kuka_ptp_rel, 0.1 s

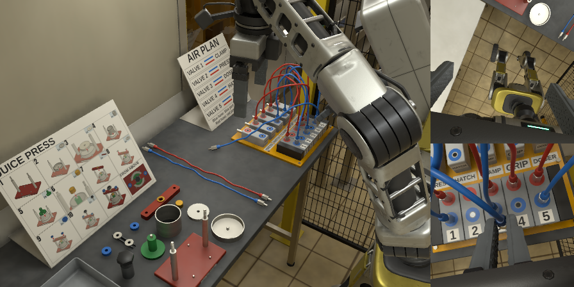R joints 83 125 -105 132 -120 41 -147, 284 -488 121, 55 -14 -82, -24 -97 0, 11. L joints 162 22 -128 68 149 -115 36, 361 181 564, 0 0 -100, 0 -100 0, 110. Torso joints 467. Base. Camera 183 828 952, 28 -75 -60, -93 -36 0

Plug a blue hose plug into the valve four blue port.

R: PTP_REL {A1 0.77, A2 -2.11, A3 -1.13, A4 -2.55, A5 -0.08, A6 -1.24, A7 -0.13}
R: GRIP(0.5)
L: PTP_REL {A1 0.00, A2 0.06, A3 -0.02, A4 0.13, A5 -0.01, A6 0.09, A7 0.02}
